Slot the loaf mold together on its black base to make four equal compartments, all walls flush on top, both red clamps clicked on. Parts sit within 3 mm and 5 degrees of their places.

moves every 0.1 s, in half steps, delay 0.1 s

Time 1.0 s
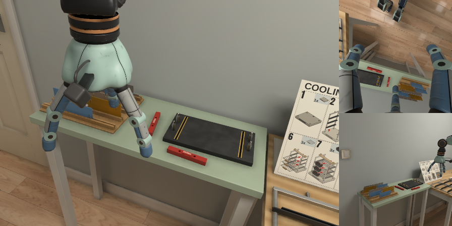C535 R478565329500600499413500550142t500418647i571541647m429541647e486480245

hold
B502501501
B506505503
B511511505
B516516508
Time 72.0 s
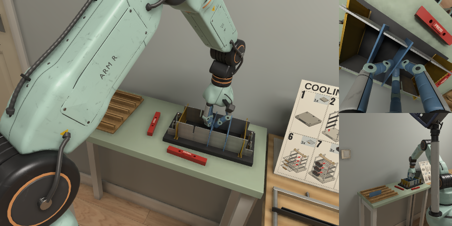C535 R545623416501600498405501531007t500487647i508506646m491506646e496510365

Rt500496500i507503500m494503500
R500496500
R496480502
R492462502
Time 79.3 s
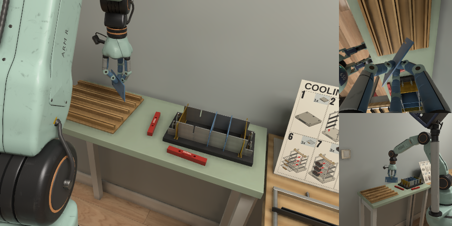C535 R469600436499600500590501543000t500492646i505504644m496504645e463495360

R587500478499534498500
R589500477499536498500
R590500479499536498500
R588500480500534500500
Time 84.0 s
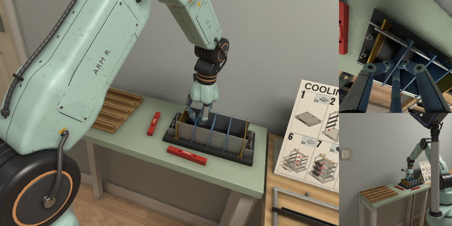C535 R533623420500600501595500468006t500488646i508506645m493506646e490507365

Rt500494500i507503501m492503500
Rt500498500m495501501
R504486498
R505470497t500499501i502501501m498501501
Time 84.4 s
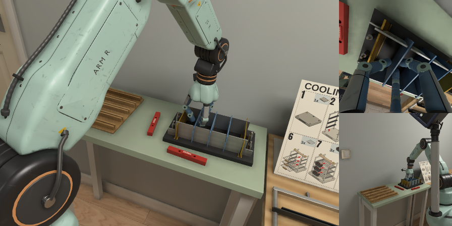C535 R533622420500600501595500468021t500481646i515509646m484509646e490506365

R494450501t500499500
R477436507t500496500i504502500m497502500
R446448514t500496500i504502500m496502500
R421474520499500503500
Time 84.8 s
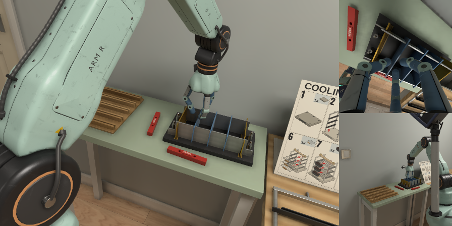C535 R530611421500600501595500468027t500478646i518511646m482511647e485501361

R407492525501496506500t500495500i505503500m495503500
R404498524503492510500t500497500i503502500m497502500
R404500524503492514500t500493500i507503500m494504500
R403500525505490518500t500497500i503502500m497502500
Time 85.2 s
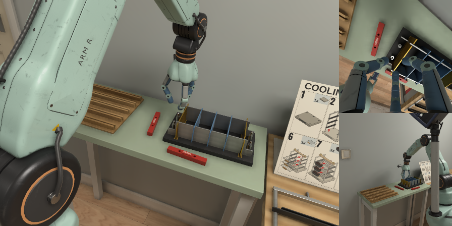C535 R510609426495600502596505471037t500473647i523513646m477513647e478498361

R407510525505490518500t500492500i507504500m493504500
R413524522505490518500t500497500i503502500m497501500
R438548516504490516500t500493500i507504500m493504500
R466568508502492513500t500497500i503502500m497502500
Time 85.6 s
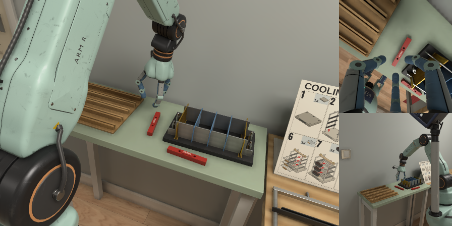C535 R490612431483598504596517479050t500466647i528517647m472516647e475500364

R488566504500496509500t500495500i505503500m495503500
R496548502
R500524500
R500508500t500499500
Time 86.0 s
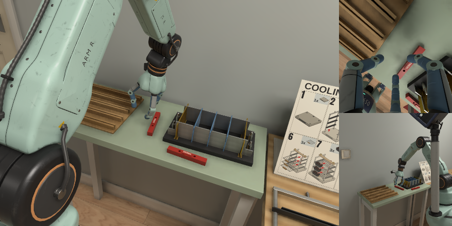C535 R486625431478597504596522482062t500461647i533520647m467519647e477505370

hold
hold
Rt500497500i502501500m498501500
Rt500482502i515508502m485509502
Rt500458497i537521497m463521497
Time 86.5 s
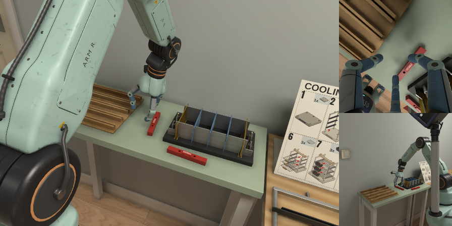C535 R487625432478597504596522482072t500455648i538522647m462522648e477505370

Rt500445487i548528489m450529487
Rt500451480i544525482m454526480
Rt500471483i529517483
hold
